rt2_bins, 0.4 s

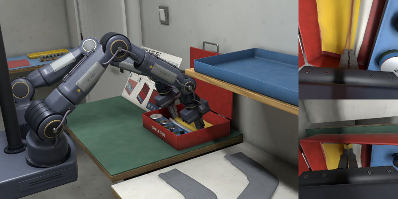R 656 -258 888, 32 1 -95, -95 0 -32, 2. L 656 -51 891, 32 0 -95, -95 -1 -32, 2. Base. Camera -162 -1421 1514, 43 84 -32, 88 -47 -6

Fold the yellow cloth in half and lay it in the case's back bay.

0 113 128 121 128 134 128 255 113 128 120 128 134 128 255 128 128 128
